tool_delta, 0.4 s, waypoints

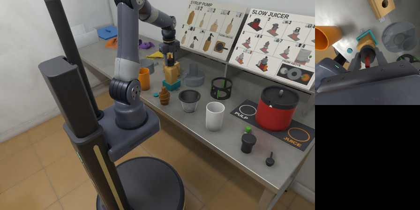R 26 555 1097, 0 100 -1, 91 0 42, 44. Base. Camera 727, -6 62 78, 100 9 0

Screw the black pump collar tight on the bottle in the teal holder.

R500500500500500576493 B500500500
